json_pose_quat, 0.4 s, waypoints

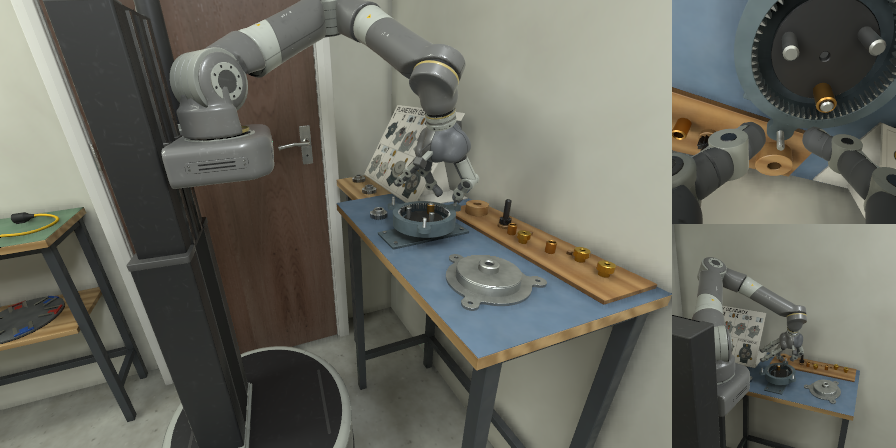R 565 -71 103, 26 21 -94, -50 86 5, 29, tips 0 -27 176, 30 125 157, 0 25 178, -30 124 158. Camera 176 -758 372, 15 90 -41, 98 -19 -7
{"arm": {"position": [0.565, -0.071, 0.103], "rotation": [0.156, -0.251, 0.953, 0.068], "gripper": 0.029, "thumb": [0.000, -0.027, 0.176], "index": [0.030, 0.125, 0.157], "middle": [0.000, 0.025, 0.178], "ring": [-0.030, 0.124, 0.158]}}

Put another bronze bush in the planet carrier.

{"arm": {"position": [0.655, -0.174, 0.103], "rotation": [0.117, -0.461, 0.877, 0.068], "gripper": 0.031, "thumb": [0.000, -0.028, 0.176], "index": [0.030, 0.125, 0.156], "middle": [0.000, 0.026, 0.178], "ring": [-0.030, 0.124, 0.157]}}
